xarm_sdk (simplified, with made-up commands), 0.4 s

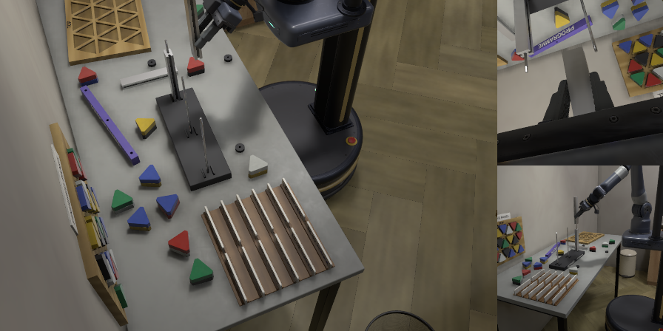R 461 265 333, 71 -1 -70, 1 100 0, 30. Base. Camera 708 1216 1167, -21 -53 -82, -92 38 -1
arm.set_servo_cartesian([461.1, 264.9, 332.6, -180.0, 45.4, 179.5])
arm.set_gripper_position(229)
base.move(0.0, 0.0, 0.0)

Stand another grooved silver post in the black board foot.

arm.set_servo_cartesian([512.3, 299.0, 320.9, -180.5, 45.4, 179.1])
arm.set_gripper_position(0)
base.move(0.0, -0.1, 0.0)
